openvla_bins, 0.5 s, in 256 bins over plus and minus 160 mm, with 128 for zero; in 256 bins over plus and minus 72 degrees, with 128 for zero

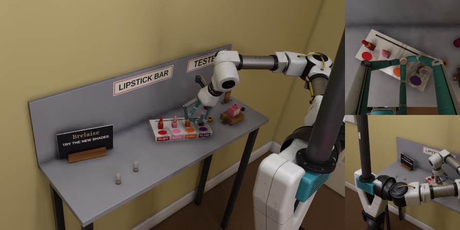R 73 13 1383, -41 51 76, 91 14 39, 12, tips 0 -12 198, 18 5 199, -4 4 195. Base. Camera 858, 11 -82 -56

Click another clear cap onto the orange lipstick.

127 122 126 128 128 128 18 127 108 135 158 141 141 107 141 138 128 128 128
